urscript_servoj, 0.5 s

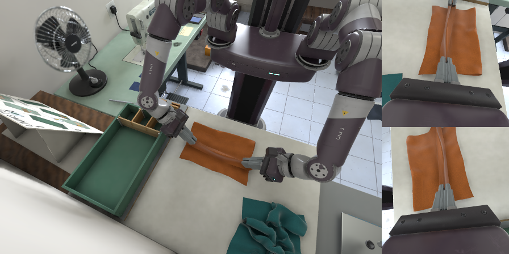R joints 12 46 20 81 -128 -55 -138, 510 -139 42, 3 66 -75, 100 -5 -1, 3. L joints 6 45 34 62 -126 -64 -136, 520 73 41, -5 -74 -67, -100 7 0, 3. Torso joints 691. Base. Camera 814 15 657, -49 -25 -84, -39 92 -4
servoj([0.2150, 0.8028, 0.3493, 1.4067, -2.2291, -0.9679, -2.4160]) # right
rq_move(248) # right
servoj([0.1041, 0.7891, 0.5965, 1.0772, -2.1910, -1.1098, -2.3800]) # left
rq_move(248) # left
set_torso([0.691])
set_base([0.000, 0.000, 0.0000])

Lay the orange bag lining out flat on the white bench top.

servoj([0.1686, 0.8411, 0.3392, 1.3720, -2.2909, -0.8736, -2.3383]) # right
rq_move(198) # right
servoj([0.1051, 0.8885, 0.5698, 1.0008, -2.1843, -1.1225, -2.3832]) # left
rq_move(198) # left
set_base([0.000, 0.000, -0.0001])
